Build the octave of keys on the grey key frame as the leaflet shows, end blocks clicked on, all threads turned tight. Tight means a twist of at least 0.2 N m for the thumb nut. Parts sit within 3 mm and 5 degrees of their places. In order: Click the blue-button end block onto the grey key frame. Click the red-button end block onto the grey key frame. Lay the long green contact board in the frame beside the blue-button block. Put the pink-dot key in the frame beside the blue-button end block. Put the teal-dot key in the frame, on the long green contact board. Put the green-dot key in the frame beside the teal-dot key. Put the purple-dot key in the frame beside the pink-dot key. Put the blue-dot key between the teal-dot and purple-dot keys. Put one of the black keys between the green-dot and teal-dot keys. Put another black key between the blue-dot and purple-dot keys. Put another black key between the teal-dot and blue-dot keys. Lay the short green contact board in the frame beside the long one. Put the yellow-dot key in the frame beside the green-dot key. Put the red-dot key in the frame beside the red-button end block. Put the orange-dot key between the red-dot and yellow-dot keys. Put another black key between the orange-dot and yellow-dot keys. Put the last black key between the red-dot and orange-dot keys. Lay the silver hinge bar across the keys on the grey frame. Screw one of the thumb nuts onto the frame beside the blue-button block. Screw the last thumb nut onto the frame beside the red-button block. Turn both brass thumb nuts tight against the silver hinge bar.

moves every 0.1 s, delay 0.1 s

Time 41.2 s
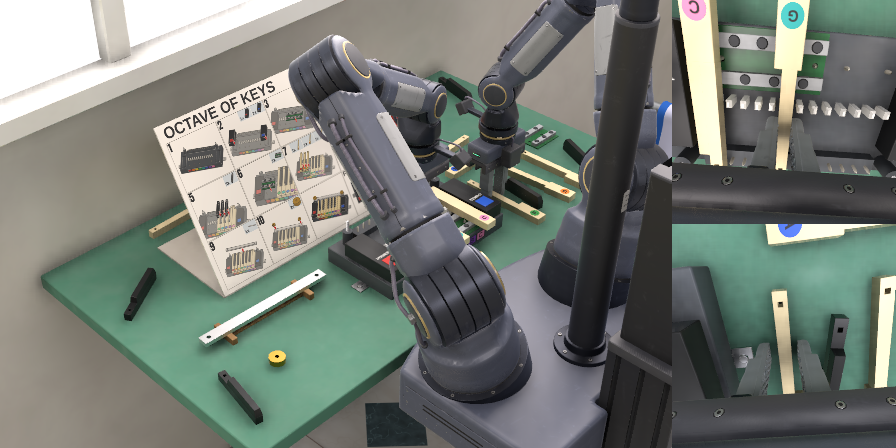C536 R572781656500600500572500569023e611656638 L535770626500600500429500430016e500671569

hold
hold
hold
hold
R501494499 L500493499
R501483499 L500482499
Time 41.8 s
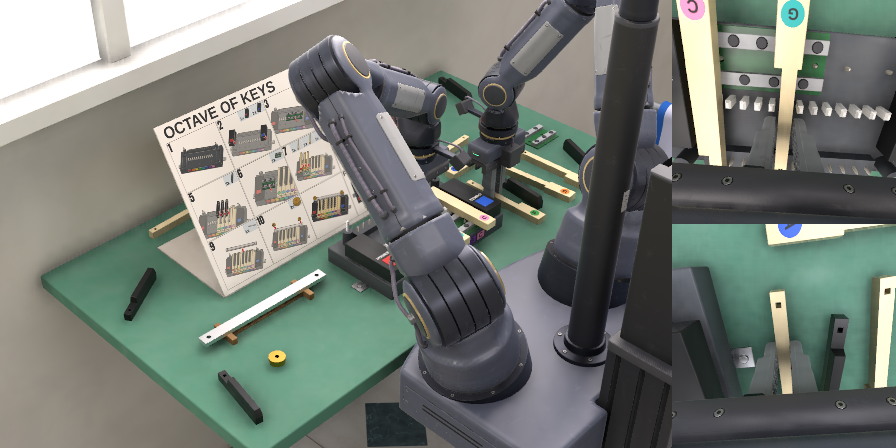C536 R572780656500600499572500569011e611656638 L535770626500600500429500430016e500671569

R496471497501500501500 L494473496500498500500
R489460492502501501500 L483468491499495499500
R478457484503502501500 L467473484498491497500
R465458474503503502500 L452482477498487496500
R455467466 L442490473498484495505
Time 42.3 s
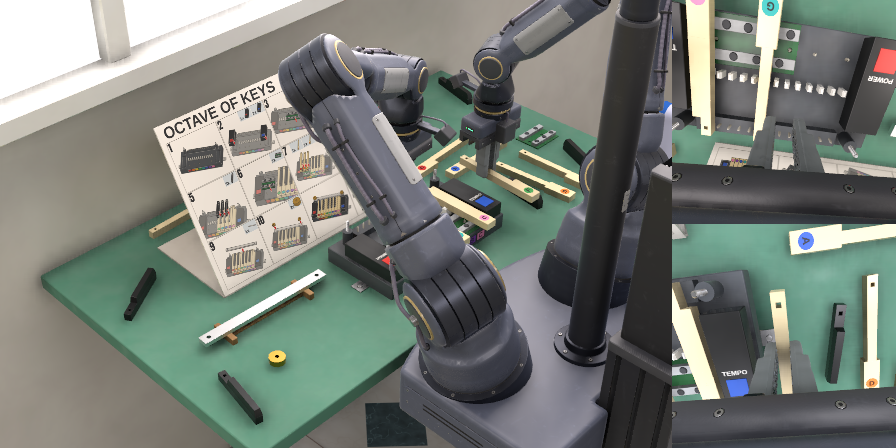C536 R566763652498600503574499568011e618651628 L525757622503600499436501424016e497666560

R451477460501500501500 L438495471497483494500
R451489458499498499500 L440498472497484494500
R450497455498497499500 L439499471498484494500
R454505457497497499500 L441498470499485495500
R460510463497497499500 L443498469499485495500
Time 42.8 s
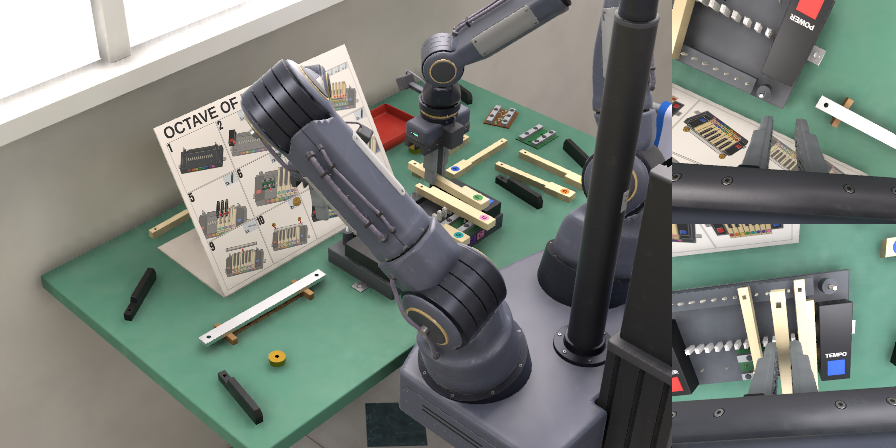C536 R538756628499600502572499569011e602651627 L490755606515599498464503407021e486665536

R472514474498498499500 L449498470499486495500
R485518485 L453498470499487495500
R496514495 L456497470500488496500
R501507499 L455497469501486496500
L450498470501484495500
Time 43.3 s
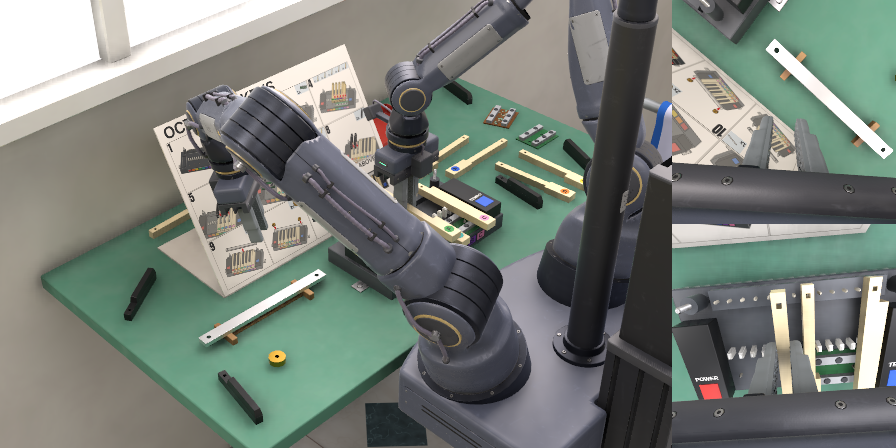C536 R530763621500600500571500570011e590654628 L465754590524597503488506401021e482666524

L446501474502481494500
L447504487503480495500
L450507501504479496500
L456510517504479496500
L460513530504479497500
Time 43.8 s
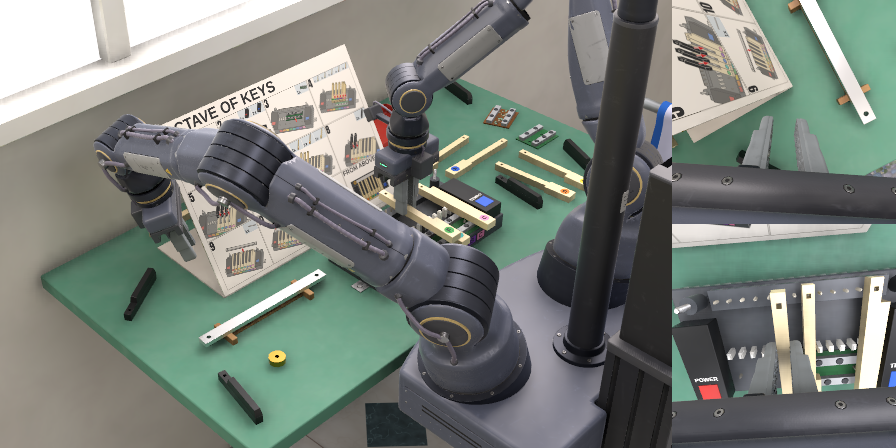C536 R530763621500600500571500570011e590654628 L439756585530594516521510403021e475674521

L467515540504480498500
L473515545505481499500
L478515549505482500500
R501499500 L481514551505482500500
L484513551505482501500
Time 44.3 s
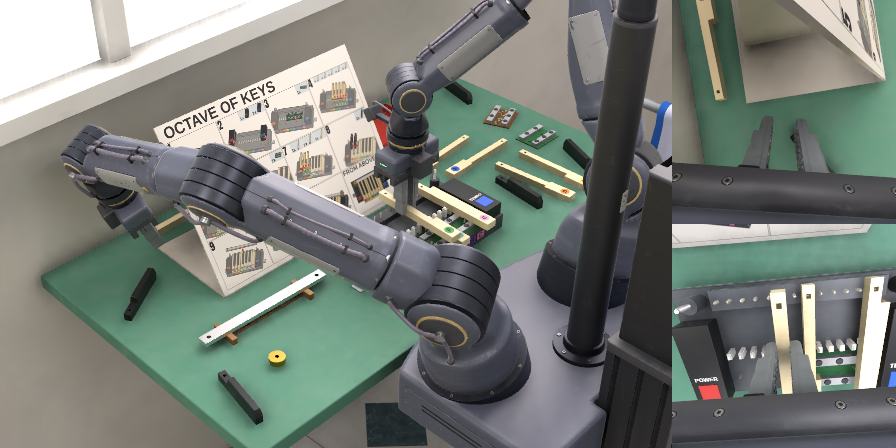C536 R530763621500600500571500570011e590654628 L422765609524591535556516419021e465694538

L488510545505484502500
L493507537505487502500
L496505528504491501500
L498502518502494501500
L500500508
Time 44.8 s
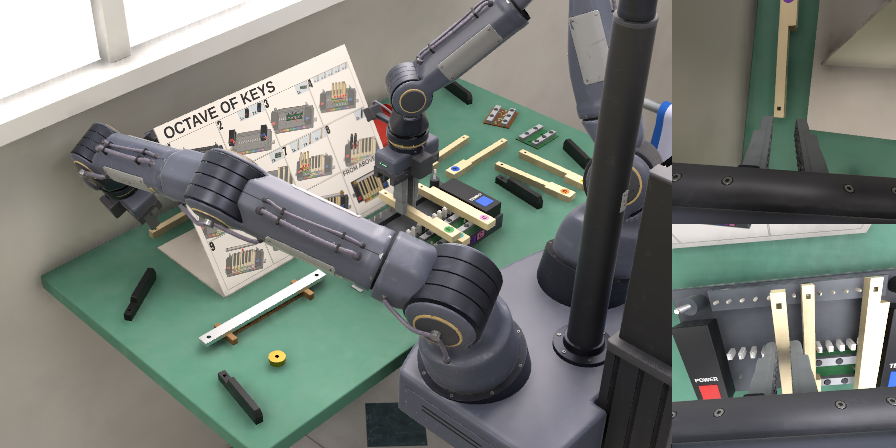C536 R530763621500600500571500570011e590654628 L418769625515588544570522432021e465700546

hold
hold
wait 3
R502500501
L502499500
hold
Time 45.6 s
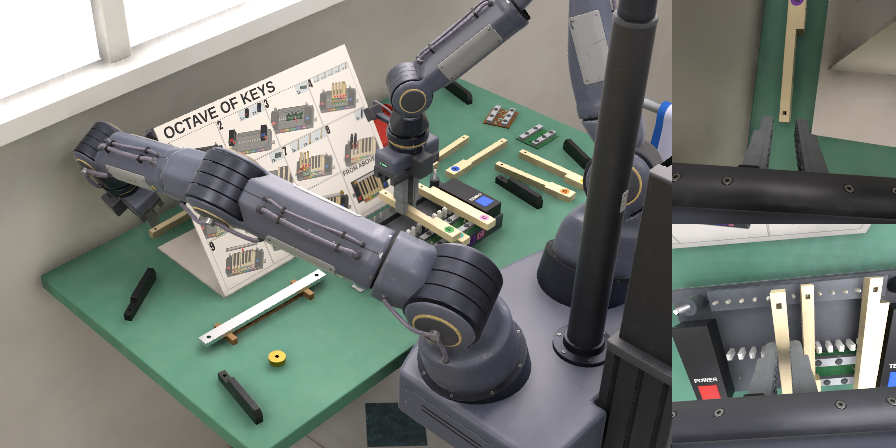C536 R530763622500600500571500570011e590654628 L417769626514588545571522434021e465701548

hold
hold
R500507500 L503510505
R500513499499499500500 L506521510
R501514500e491507507 L506525511
R502511500e493506506 L505519509
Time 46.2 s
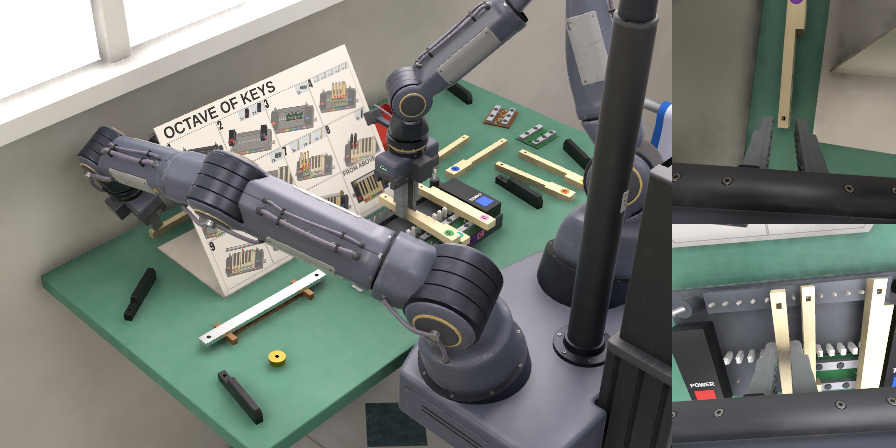C536 R530766621500600500571500571011e587656630 L419775629514588545571522433021e465705550

R502509500e494504504 L503510505
R501508500e493504502
R501505500e495503502 L500499500
R501503500
hold
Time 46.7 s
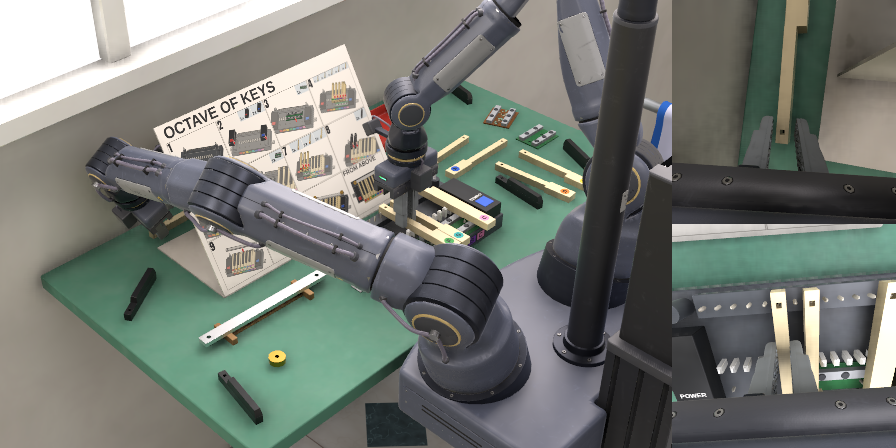C536 R530770622501600499570500571011e585657631 L419779631514588545571522434021e465706552

hold
R501502500502500501510 L501499500501500500479
R501501500502500501505
R501501500 L501499499
hold
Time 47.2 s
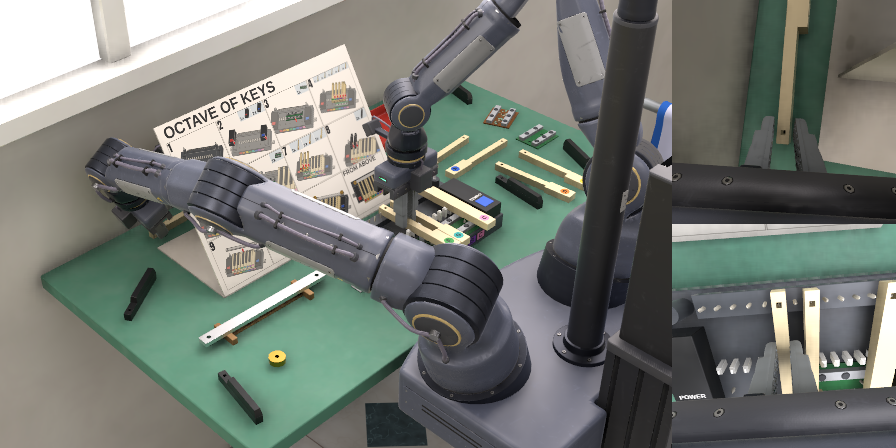C536 R530770622501600499570500571012e585657631 L419779631514588545571523434014e465707551

hold
R501499500500500501500
R501493500 L501494500
R501483500 L501483500
R503474504500503500500 L500474497500499501500
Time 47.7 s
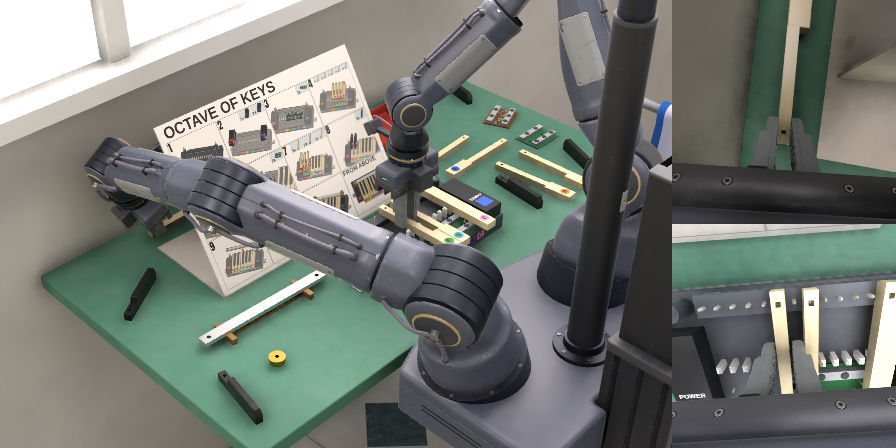C536 R530769622500600500570500571016e586657631 L419778631514588545571523434012e465706551

R508470512500507500500 L499473492500498501500
R515475526500514500500 L496478486501497500500
R524484541500523500500 L493484479502495500500
R530493551500529500509 L490490470502494501500
R534495556500533500500 L487493462502493502500
